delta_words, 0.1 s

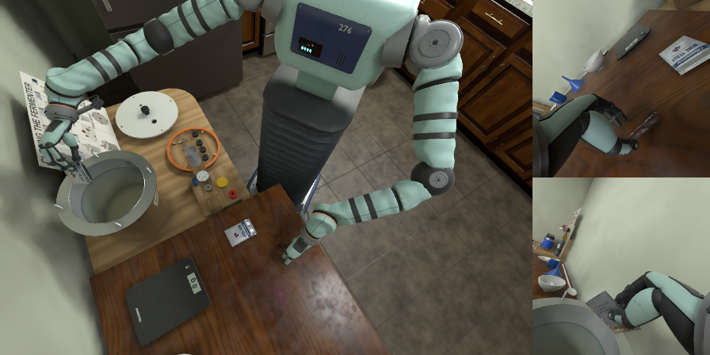R -448 563 289, 24 78 -58, -30 -51 -81, 4, tips 13 28 104, 17 44 106, 3 45 105. L 143 832 128, 0 100 0, 64 -1 77, 32, tips 13 -17 105, 18 -61 105, 3 -62 105. Base. Camera 868, 7 90 44, 100 -7 0

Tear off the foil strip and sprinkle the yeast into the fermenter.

R left 2 up 3 near 1 ccw 3 tipleft 7 close 4t502513496i499491496m500495497 L left 7 up 35 near 2 tipaway 1 ccw 1 tipleft 2 close 1t500500500i500501500m500500500 B500500500
